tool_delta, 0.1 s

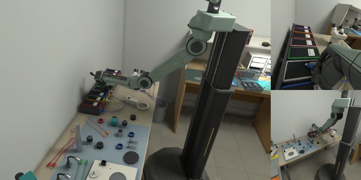R -206 907 1477, -26 94 23, 66 0 75, 0, tips 23 50 128, 25 68 130, 8 53 76, -13 50 68. Base. Camera 1745, 3 52 86, 100 -6 0

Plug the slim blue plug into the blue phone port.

R493499488502499495501t500501500i500499500m500500503r500500503 B500500500
